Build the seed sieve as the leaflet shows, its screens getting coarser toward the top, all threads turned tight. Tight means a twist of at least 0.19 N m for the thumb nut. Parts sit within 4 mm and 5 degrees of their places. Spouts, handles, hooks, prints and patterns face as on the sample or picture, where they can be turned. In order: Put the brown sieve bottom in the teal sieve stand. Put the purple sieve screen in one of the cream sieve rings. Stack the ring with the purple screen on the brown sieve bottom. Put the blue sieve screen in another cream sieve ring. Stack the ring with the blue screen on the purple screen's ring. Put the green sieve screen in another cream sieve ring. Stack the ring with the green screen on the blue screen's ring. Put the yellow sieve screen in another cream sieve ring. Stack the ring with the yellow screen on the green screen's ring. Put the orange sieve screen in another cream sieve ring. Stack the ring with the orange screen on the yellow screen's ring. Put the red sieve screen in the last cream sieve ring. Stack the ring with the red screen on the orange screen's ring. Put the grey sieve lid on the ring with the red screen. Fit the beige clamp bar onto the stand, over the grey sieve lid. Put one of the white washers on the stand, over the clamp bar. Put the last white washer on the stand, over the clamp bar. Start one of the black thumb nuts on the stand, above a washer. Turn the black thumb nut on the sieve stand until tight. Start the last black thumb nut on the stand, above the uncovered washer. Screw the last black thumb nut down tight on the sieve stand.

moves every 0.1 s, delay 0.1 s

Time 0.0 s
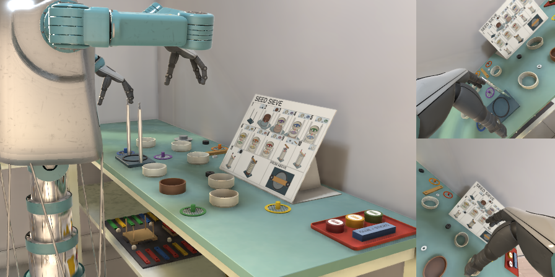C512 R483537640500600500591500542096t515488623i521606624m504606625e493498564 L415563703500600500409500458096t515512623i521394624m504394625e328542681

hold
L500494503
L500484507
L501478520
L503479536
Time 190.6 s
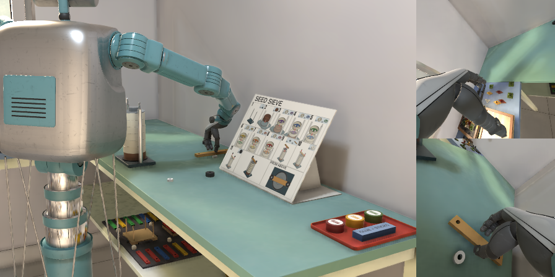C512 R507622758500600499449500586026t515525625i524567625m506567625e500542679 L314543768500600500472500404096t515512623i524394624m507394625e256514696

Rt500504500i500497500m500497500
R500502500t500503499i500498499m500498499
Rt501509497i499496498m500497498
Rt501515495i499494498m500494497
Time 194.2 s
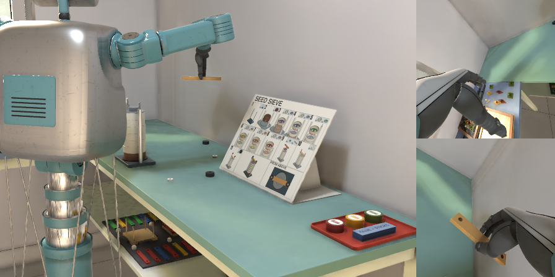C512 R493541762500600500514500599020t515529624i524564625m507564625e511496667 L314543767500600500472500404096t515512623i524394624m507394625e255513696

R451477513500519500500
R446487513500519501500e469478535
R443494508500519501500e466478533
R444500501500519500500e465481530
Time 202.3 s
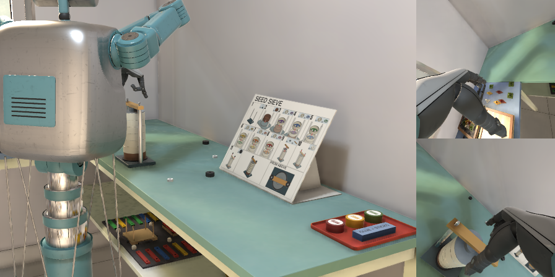C512 R428560726500600500587500549069t515488623i516601625m506543578e471484702 L314543767500600500472500404096t515512623i524394624m507394625e255513696

hold
hold
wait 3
R501488500t500507501i499499500
R504477501t500513501i499493500e505483489
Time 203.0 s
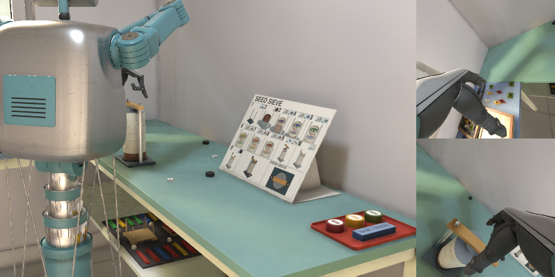C512 R428560726500600500587500549069t515488623i516601625m506544574e471484702 L314543767500600500472500404096t515512623i524394624m507394625e255513696

R511471503t500515500i499490500e512482484
R520474505t500513495
R533491508t500512488i500492492
R542510511t501512484i500489485
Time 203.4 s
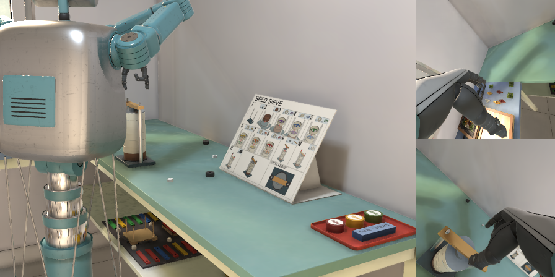C512 R435549728500600500587500549047t515505622i515590625m506544574e480478695 L314543767500600500472500404096t515512623i524394624m507394625e256514696

R545526511t501510487i501489483
R544534510t501508492i502490488
R542539509t500504497i501492495e524523490
R541540509t500504499i500497499
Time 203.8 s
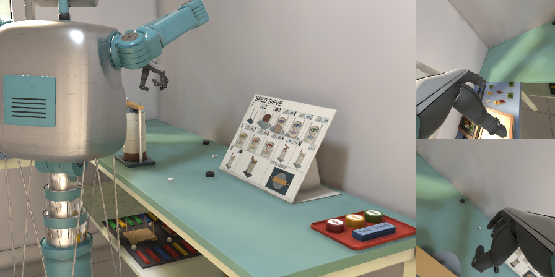C512 R453560732500600500587501549027t516518607i516576608m506544574e493487689 L314543768500600500472500404096t515512623i524394624m507394625e255514696

R541540509500501499500t500502500
R540541508t500503499i500498499m500500499
R540541508t500501500i500498500m500499500e521532487 Le500500499
R540540508501500500500t500499500e522539483
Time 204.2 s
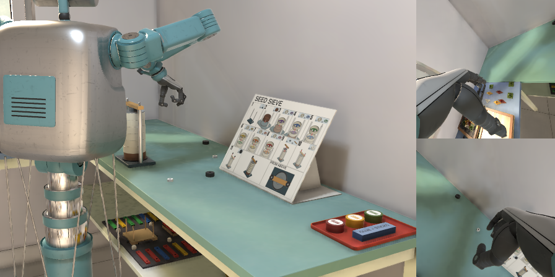C512 R470578736500600499587500549022t516521606i517573607m506544574e501499685 L314543768500600500472500404096t515512623i524394624m507394625e255513696

R541540507501501500500t500503499i500496499m500500499e519536483
R542539508t501500500i500499500m500501500e515534483
R542538509t500504499i500497499m500500499e511530485
R543537509t501500501i500501501m500500501e506523490
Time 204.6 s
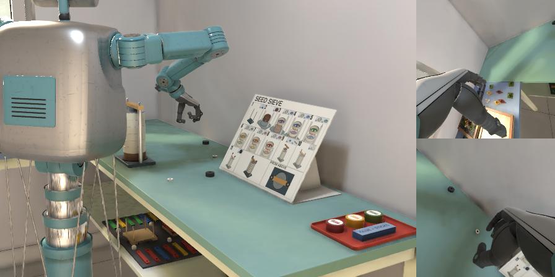C512 R487594739500600499588500548020t517522606i517570607m506544573e508513678 L314543768500600500472500404096t515512623i524394624m507394625e255513696

R542537509
R539536510t500499501
R531534508i500501500e499523498
R522532506e497524500
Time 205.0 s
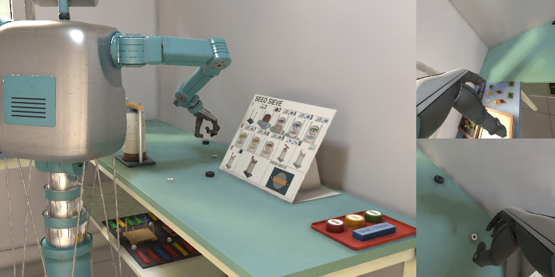C512 R503608742500600499588500548020t517523607i517571608m506544574e509519677 L314543768500600500472500404096t515512623i524394624m507394625e255513696

R513526504
R506519503
R502510501
hold
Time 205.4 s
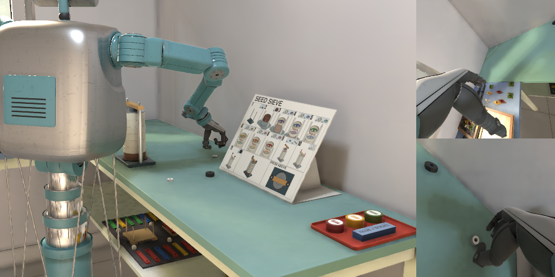C512 R509619744500600499588500548020t517522607i517571608m506544574e507527677 L314543768500600500472500404096t515512623i524394624m507394625e256513696

hold
hold
hold
R499508500
R499515500
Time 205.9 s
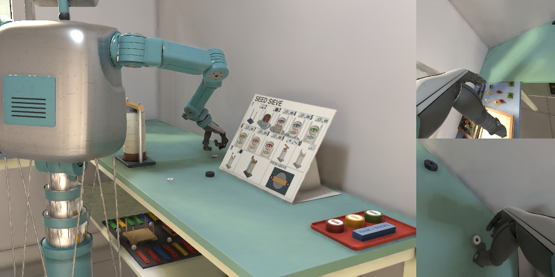C512 R510620744500600500588500548020t517522607i517571608m506544574e507528678 L314543768500600500472500404096t515512623i524394624m507394625e255513696

R499517501
R499515501
R499512500
R500510499
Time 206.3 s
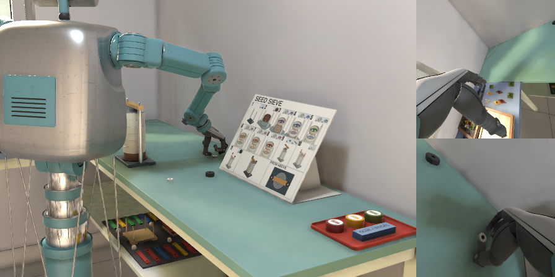C512 R509627744500600500588500548020t517522607i517571608m506544574e504532679 L314543768500600500472500404096t515512623i524394624m507394625e255513696

R500505500
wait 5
Ri499501501
R500502500
hold
hold
Rt501504500i500497501
R500501500t501505500i501496501
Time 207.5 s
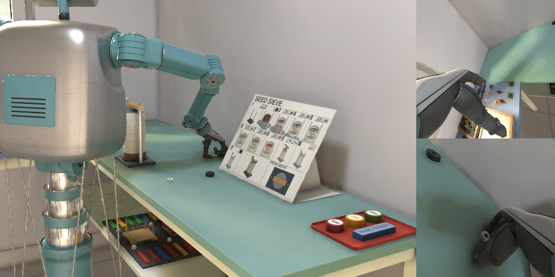C512 R509629744500600500588500548020t517522607i517571607m506544574e504533679 L314543767500600500472500404096t515512623i524394624m507394625e256513696

Ri501495501
Rt500503500i500495500
Ri500495500
Rt500502500i500495500
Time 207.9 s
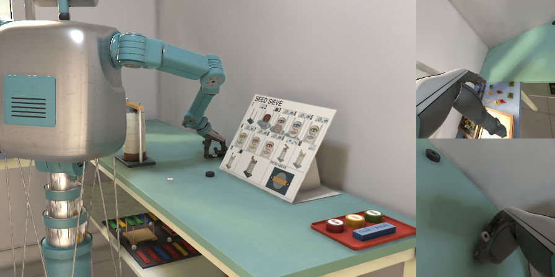C512 R509628745500600500588500548012t517527607i517566608m506544574e504533679 L314543767500600500472500404096t515512623i524394624m507394625e256513696

Rt500502500i500495500
Rt500503500i500495500
Rt500504500i500495500
Rt500500499i500499499
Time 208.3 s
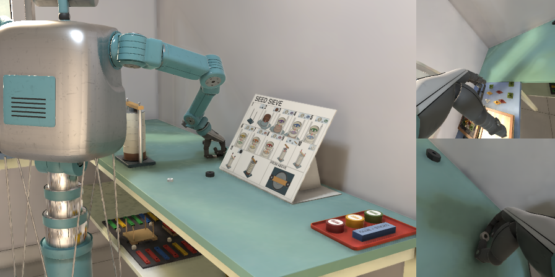C512 R509628744500600500588500548008t517529607i518561608m506543574e504533679 L314543767500600500472500404096t515512623i524394624m507394625e256513696

Rt501502498i501498498m500500498
Rt501503498i501497498m500500497
R500499500t501504499i501496499m500500497
R499495500t500503499m500500497
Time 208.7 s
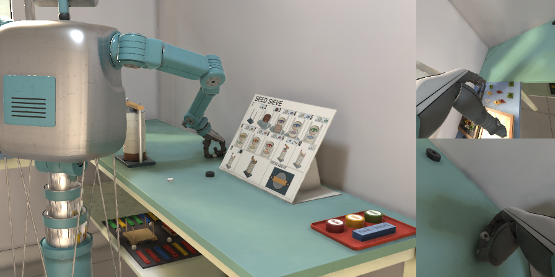C512 R509629744500600500588500548007t518531606i518561607m506544572e504533679 L314543767500600500472500404096t515512623i524394624m507394625e255513696

R500489500m500500497e503491499
R500483500i500495498m500500497e505487498
R499475500m500500497e507484495
R496468500e509481492
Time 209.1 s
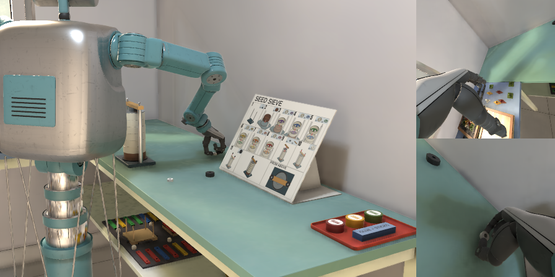C512 R509623744500600500588500548006t518531606i518561608m506544568e506528678 L314543767500600500472500404096t515512623i524394624m507394625e256513696

R488458500m500500497e508477494
R479454499
R468455499m500500497
R460460498
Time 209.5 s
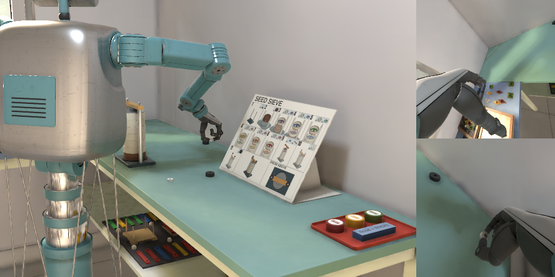C512 R504608744500600500588500548006t518531606i518561608m506544566e509521676 L314543767500600500472500404096t515512623i524394624m507394625e256513696

R454466499e493485513
R451470500m500501499e489486519
R450472500e486488522
R450472499e483490523
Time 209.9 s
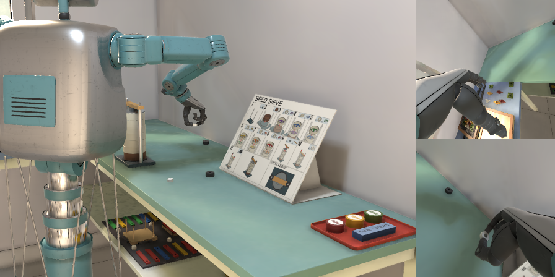C512 R486593744500600501588499548006t518531606i518561608m506544564e507515680 L314543767500600500472500404096t515512623i524394624m507394625e255513696

R450471500e480488525
R450471500e477487526
R451472499e474488526
R451471499e472487525
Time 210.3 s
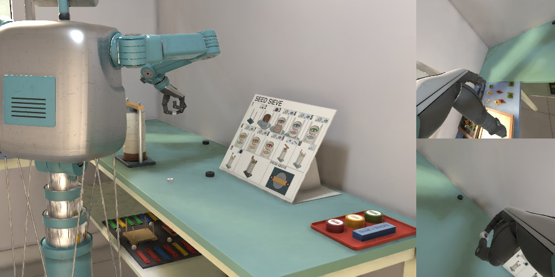C512 R465581743500600500588500548006t518531606i518561608m506545563e499510690 L314543767500600500472500404096t515512623i524394624m507394625e256514696

R450472498e469486525
R449472497e463475524
R450474496e458466521
R452476496e456464517
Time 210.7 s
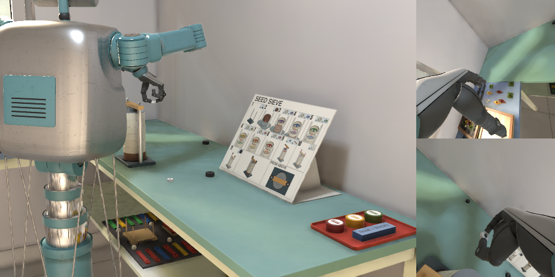C512 R441568742500600500588500548006t518531606i518561608m506545563e481499703 L314543768500600500472500404096t515512623i524394624m507394625e256513696

R457481496500501501500e459472512
R463487497e465482509
R473496498t499501499i501495497e476497508
R482501499e485503506
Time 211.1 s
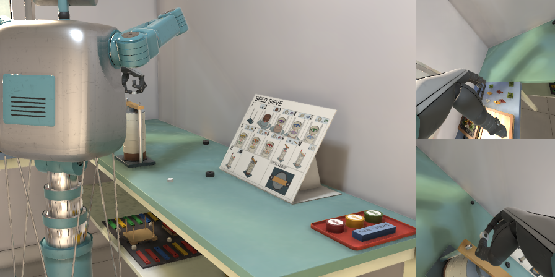C512 R424561741500600500588500547006t518531606i518561608m506545563e466491707 L314543767500600500472500404096t515512623i524394624m507394625e256514696

R491502499
R497502499
hold
hold
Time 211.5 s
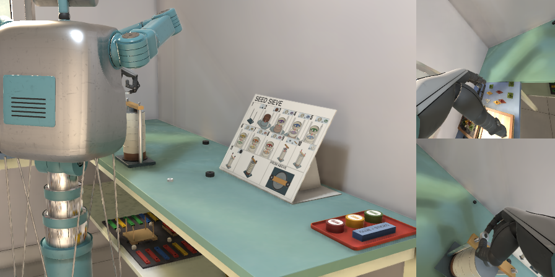C512 R421561741500600500588500547007t518531606i518561608m506545563e464491708 L314543768500600500472500404096t515512623i524394624m507394625e255513696

hold
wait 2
R500505500
R500510500
R500511500500500499500
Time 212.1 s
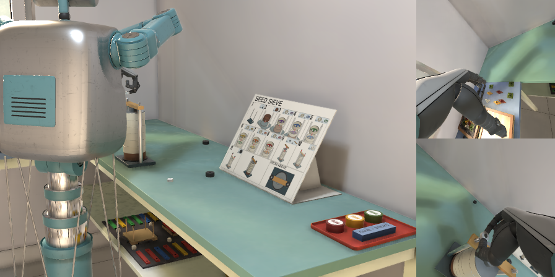C512 R421563740500600500588500547007t518531606i518561608m506545563e464493709 L314543767500600500472500404096t515512623i524394624m507394625e255513696

R500508500
R500506500
R500506500
R500504500
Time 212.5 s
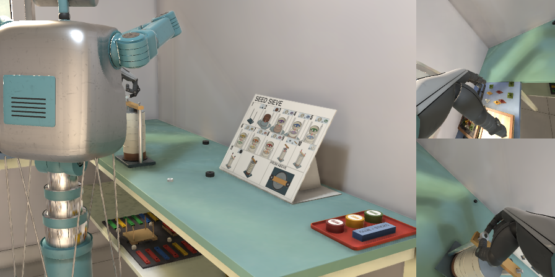C512 R421566741500600500588499547007t518531606i518561608m506545563e464494709 L314543767500600500472500404096t515512623i524394624m507394625e255513696

hold
hold
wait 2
R500503500
R500506500
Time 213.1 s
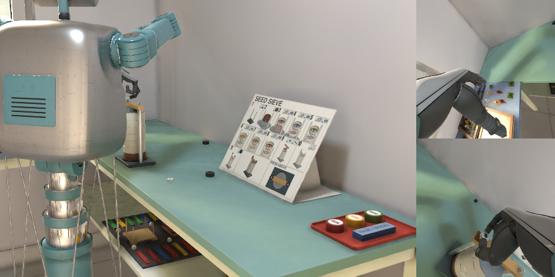C512 R421567741500600500588499547007t518531606i518561608m506545563e463495710 L314543767500600500472500404096t515512623i524394624m507394625e255513696

R500507500
R500505500
hold
hold
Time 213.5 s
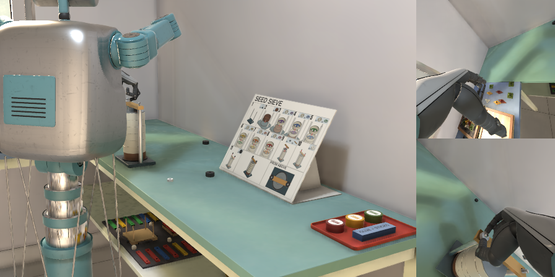C512 R421569741501600500588499547007t518531606i518561608m506545563e463496710 L314543767500600500472500404096t515512623i524394624m507394625e255513696

hold
Ri501496498
R500499500t499500500i500499500
Rt500499500i500501500
R500497500t500498500i500502500
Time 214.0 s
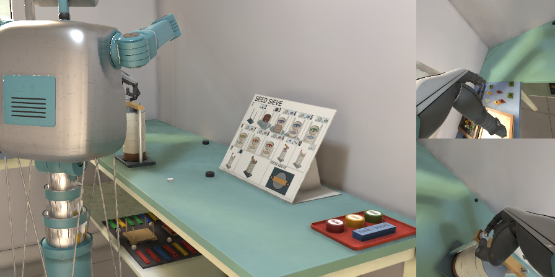C512 R421569741500600500588499547008t518531607i518562608m506545563e463496710 L314543767500600500472500404096t515512623i524394624m507394625e255513696

R500491500t500497500
R500483500t500497500i500503500
R500476500t500493501i499507499m500499503
R500474500t499493500i499509500m500500506
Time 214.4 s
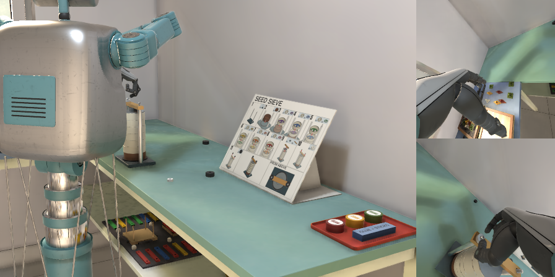C512 R421563741500600500588499547013t518527607i518565608m506544564e464493709 L314543767500600500472500404096t515512623i524394624m507394625e255513696

R500483499i499507500m500498507
Rm500500506
R500500500m500500505
hold
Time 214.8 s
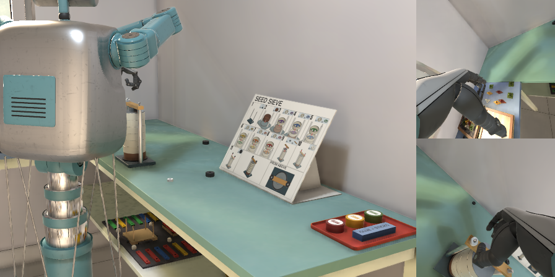C512 R421558740500600500588499547022t517521606i517572608m506543571e465490708 L314543768500600500472500404096t515512623i524394624m507394625e255513696

Rm500500503
hold
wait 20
B500501497
B500503491
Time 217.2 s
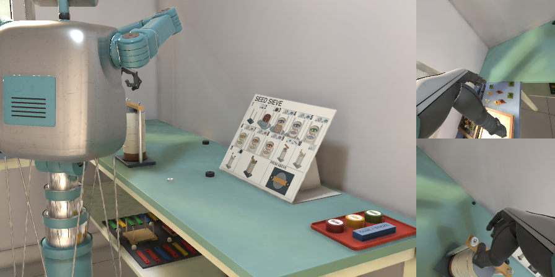C512 R421558740500600500588499547022t517521606i517572608m506543574e465491708 L314543768500600500472500404096t515512623i524394624m507394625e256513696

B500506482
B500508474
B500510467
B500512460
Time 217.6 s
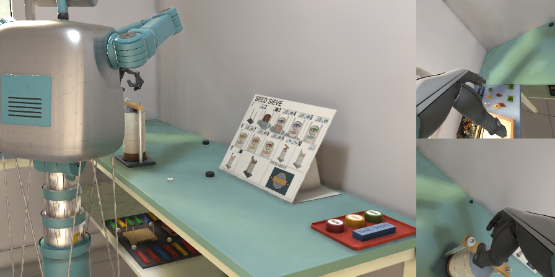C512 R424558739501600500591499542022t517521606i517572608m506543574e466491702 L319543772500600500466500406096t515512623i524394624m507394625e257513706

B500514453
B500516446
B500518440
B500519435
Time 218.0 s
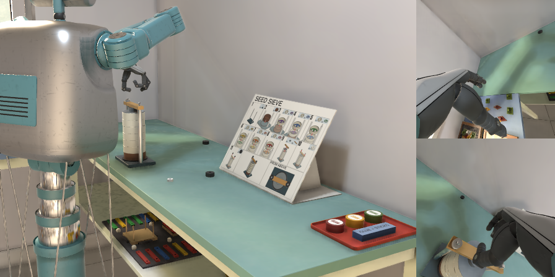C512 R431558734500600500596499530022t517521606i517572608m506543574e468491694 L331543781500600500454500411096t515512623i524394624m507394625e260513721

B501521431
B501522427
B501523423
B501524420
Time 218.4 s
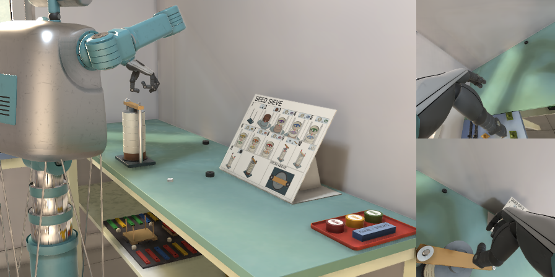C512 R442558723501600500600499506022t517521606i517572608m506543574e468491673 L356543792500600500434500425096t515512623i524394624m507394625e275513755

B501524419
B501524418
B501524417
B501525417
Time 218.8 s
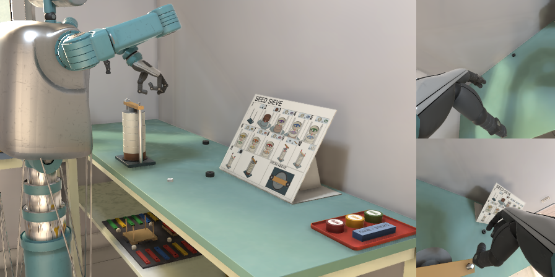C512 R451558709501600500598500481022t517521606i517572608m506543574e463491654 L384543797500600500418500443096t515512623i524394624m507394625e297513781

B500524419
B500524421
B501523424
B501522428
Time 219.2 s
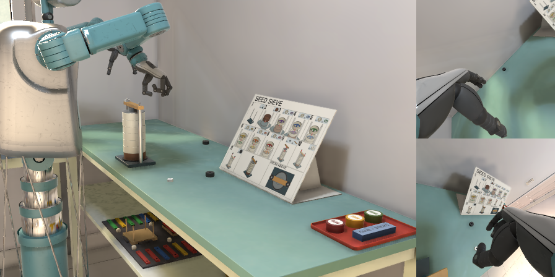C512 R455558694501600500591500458022t517521606i517572608m506543574e454491638 L412543795500600500406500465096t515512623i524394624m507394625e324513801

B501520432
B500519436
B500517441
B500515448
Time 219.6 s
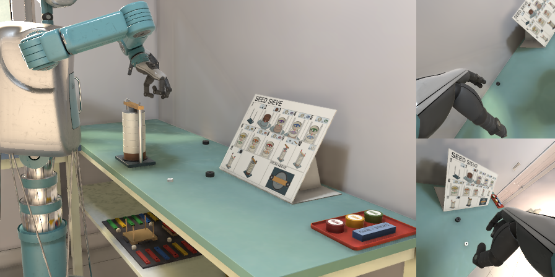C512 R456558682500600500582500442022t517521606i517572608m506543574e447491628 L433543790500600500402500483096t515512623i524394624m507394625e343513810

B500513455
B500512461
B500510468
B500507476
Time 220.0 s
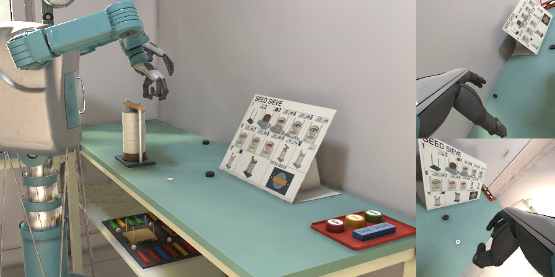C512 R455558672500600500571500430022t517521606i517572608m506543574e437491620 L449543782500600500400500498096t515512623i524394624m507394625e365513816

B500504485
B500502492
hold
hold
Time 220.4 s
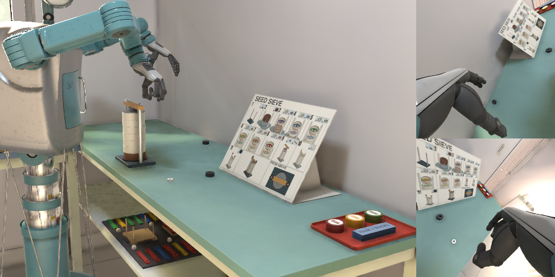C512 R455558669500600500569499427022t517521606i517572608m506543574e435491619 L453543779500600500400500502096t515512623i524394624m507394625e369513817

hold
hold
hold
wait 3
R503511498
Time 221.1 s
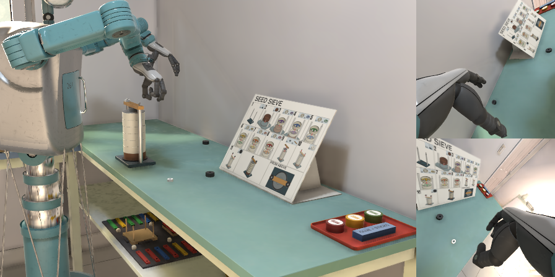C512 R455558669500600500569499427022t517521606i517572608m506543574e435491619 L453543779500600500400500502096t515512623i524394624m507394625e369513817

R506524496
R509537494501499500500
R511545493501498500500
R513552492500497500500e505527500
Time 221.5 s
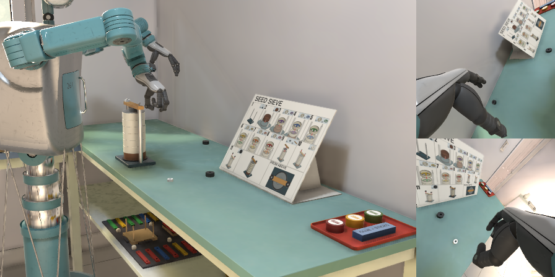C512 R458570668500600500569500428022t517521606i517572608m506543574e436496618 L453543779500600500400500502096t515512623i524394624m507394625e369513817

R513554492500497500500
R513555492500497500500e503538498
R513555492500497500500e502546495
R513554492500497499500e499549493
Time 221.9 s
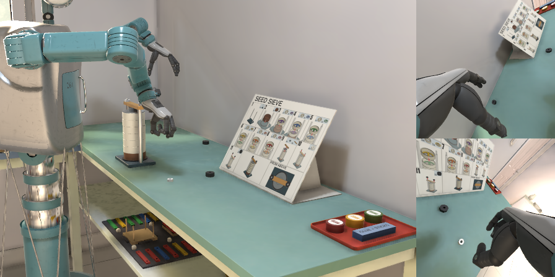C512 R464595664499600500573500431022t517521606i517572608m506543574e438514617 L453543779500600500400500502096t515512623i524394624m507394625e368513817

R512552492500497499500e495549492
R509545494e493543495
R506538496e493533499
R503529498e493525500
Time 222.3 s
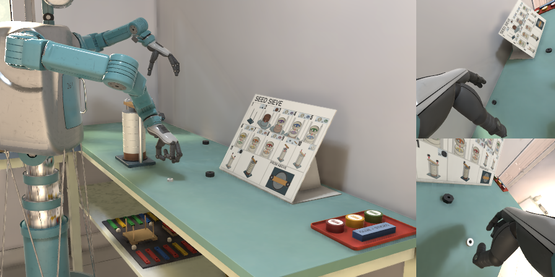C512 R468615661500600499574500433022t517521606i517572608m506543574e436532616 L453543779500600500400500502096t515512623i524394624m507394625e369514817

R502520500e493521499
R500511500
R500504499
hold
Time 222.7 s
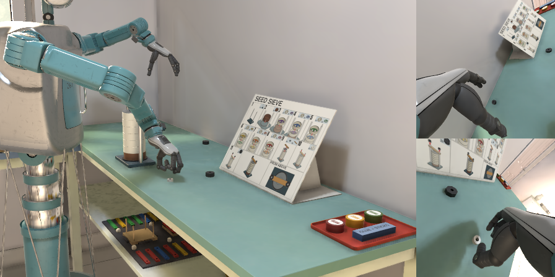C512 R468620661500600500574500433022t517521606i517572608m506543574e434538616 L453543779500600500400500502096t515512623i524394624m507394625e369513817

hold
hold
R500507500501499500500
R500514501
R500517500
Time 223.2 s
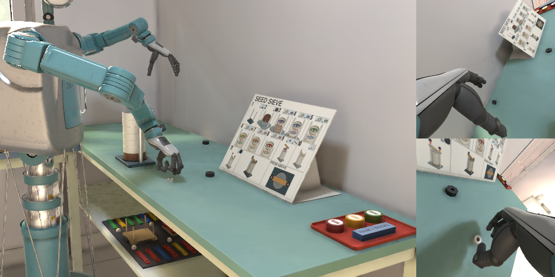C512 R468623661500600501575500434022t517521606i517572608m506543574e434540616 L453543779500600500400500502096t515512623i524394624m507394625e369513817

R500515500
R500512500
R500509501
R500505501
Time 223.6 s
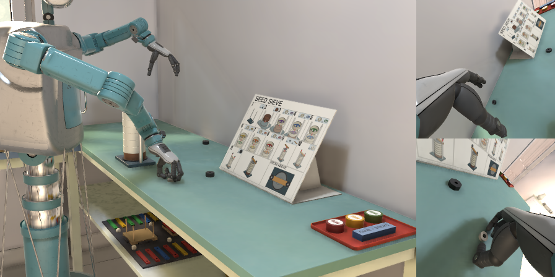C512 R468628661500600501575500434022t517521606i517572608m506543574e433542617 L453543779500600500400500502096t515512623i524394624m507394625e369513817

hold
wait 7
R500501500t500504500i500497501
R500500500t500505500i500495501
hold
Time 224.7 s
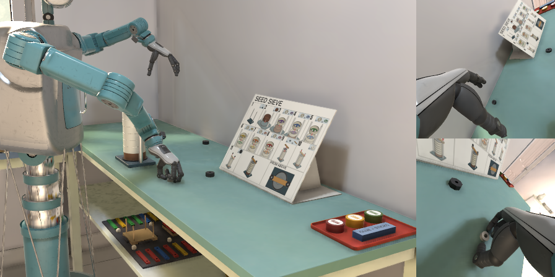C512 R468628661501600500575500434020t517523606i517571607m506543574e432543617 L453543779500600500400500502096t515512623i524394624m507394625e369513817

Ri501495500
R499501500t501502500i501495500
Ri501495500
Rt500502500i500495500
